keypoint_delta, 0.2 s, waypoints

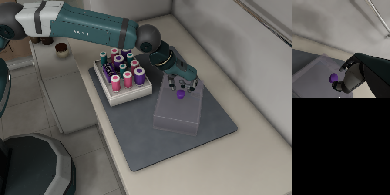R 124 645 597, 1 100 8, 98 0 -18, 21, tips 15 22 124, 16 72 125, 6 43 74. Base. Camera 773, 1 76 65, 100 -1 0

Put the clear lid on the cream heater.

R500513502506500502497500503t500502500i500499500m500500500 B500500500
